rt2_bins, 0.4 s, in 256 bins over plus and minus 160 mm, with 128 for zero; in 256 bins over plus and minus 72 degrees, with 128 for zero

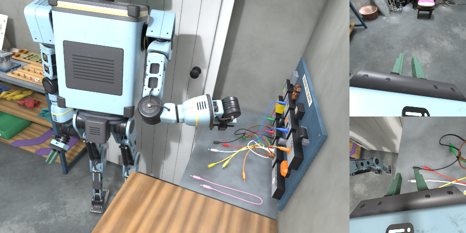R -132 -552 926, 50 7 -86, 14 -99 0, 34. L -121 326 504, -80 26 -54, 42 89 -20, 22. Base. Camera -1047 -377 1598, 82 2 -58, 10 -99 11

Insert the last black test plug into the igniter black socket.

0 156 120 93 127 129 184 175 128 128 128 128 128 128 204 128 128 128
